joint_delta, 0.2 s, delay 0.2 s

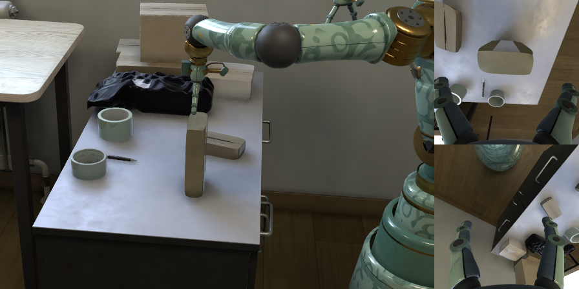R joints 108 11 -85 99 101 -96 -2, 354 54 968, 0 0 -100, 0 100 0, 83, tips 0 -50 96, 0 49 97. L joints -60 95 57 86 93 -79 -36, 351 462 846, 0 0 -100, -81 59 -1, 83, tips 0 68 84, 0 -68 84. Torso joints 294. Camera -876 1205 1502, 74 -48 -47, -53 -85 5

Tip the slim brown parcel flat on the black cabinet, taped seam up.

L472514475494510547510500t500497502i500506505
